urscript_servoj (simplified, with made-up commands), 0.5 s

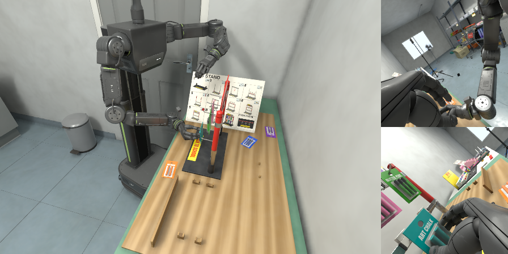R joints 8 22 -48 93 103 66 13, 532 -144 116, 95 31 7, 31 -95 0, 32, tips 13 16 105, 19 61 105, 5 61 105, -8 36 47, -18 35 43. L joints 98 51 -100 113 137 -45 -44, 408 43 315, -19 -30 -93, -4 95 -30, 21, tips 12 -23 105, 20 -57 106, 5 -57 105, -8 -34 55, -18 -33 50. Torso joints 810. Base. Camera 872 -798 706, -41 68 -60, 84 54 4
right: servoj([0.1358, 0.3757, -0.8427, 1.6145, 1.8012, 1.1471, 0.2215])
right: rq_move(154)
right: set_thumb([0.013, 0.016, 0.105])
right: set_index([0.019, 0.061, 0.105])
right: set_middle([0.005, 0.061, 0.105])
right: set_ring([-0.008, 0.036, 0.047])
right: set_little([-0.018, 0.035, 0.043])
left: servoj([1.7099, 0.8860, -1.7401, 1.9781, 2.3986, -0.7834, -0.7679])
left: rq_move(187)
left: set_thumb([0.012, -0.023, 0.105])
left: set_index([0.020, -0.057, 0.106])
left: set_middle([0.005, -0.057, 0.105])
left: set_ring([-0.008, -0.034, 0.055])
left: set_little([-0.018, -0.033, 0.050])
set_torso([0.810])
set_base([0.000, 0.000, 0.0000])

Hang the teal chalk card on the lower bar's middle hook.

right: servoj([0.1623, 0.3532, -0.8398, 1.5755, 1.8037, 1.1338, 0.2246])
right: rq_move(202)
right: set_thumb([0.016, 0.042, 0.097])
right: set_index([0.018, 0.047, 0.101])
right: set_middle([0.004, 0.049, 0.101])
right: set_ring([-0.008, 0.035, 0.047])
left: rq_move(188)
left: set_thumb([0.012, -0.022, 0.105])
left: set_middle([0.005, -0.056, 0.105])
left: set_little([-0.018, -0.033, 0.049])
set_base([0.000, 0.000, -0.0001])
